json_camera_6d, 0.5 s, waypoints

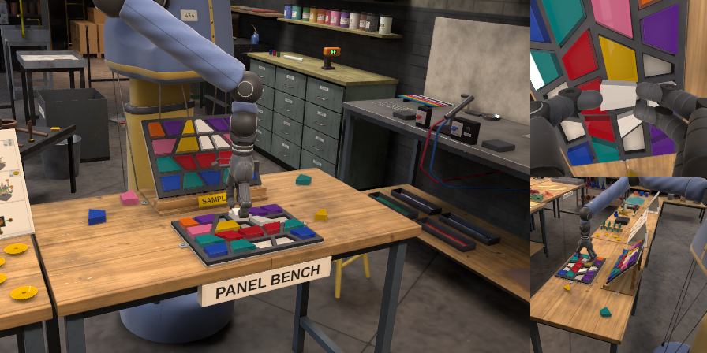R -75 100 1557, -7 94 34, -26 -35 90, 39, tips 0 -31 160, 15 30 160, -15 30 161. Base. Camera 693, 6 -94 -34
{"arm": {"position": [-0.075, 0.100, 1.557], "rotation": [-0.962, 0.030, -0.270, -0.263, -0.350, 0.899], "gripper": 0.039, "thumb": [0.000, -0.031, 0.160], "index": [0.015, 0.030, 0.160], "middle": [-0.015, 0.030, 0.161]}, "base": [0.000, 0.000, 0.000]}

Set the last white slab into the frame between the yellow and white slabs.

{"arm": {"position": [-0.056, 0.103, 1.581], "rotation": [-0.875, 0.118, -0.470, -0.481, -0.331, 0.812], "gripper": 0.024, "thumb": [0.000, -0.021, 0.155], "index": [0.015, 0.022, 0.157], "middle": [-0.015, 0.021, 0.157]}, "base": [0.000, 0.000, 0.001]}
